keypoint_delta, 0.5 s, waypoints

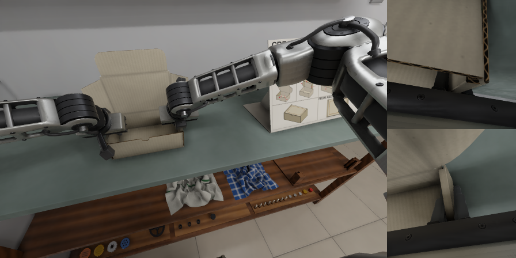R -58 341 422, -14 80 58, 97 0 24, 9. L -261 340 365, -14 80 58, -97 0 -24, 10. Base. Camera 366, 0 67 75, 100 0 0

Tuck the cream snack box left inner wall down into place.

R500502499502498503493498502 L499531501491502495511503500 B500500500
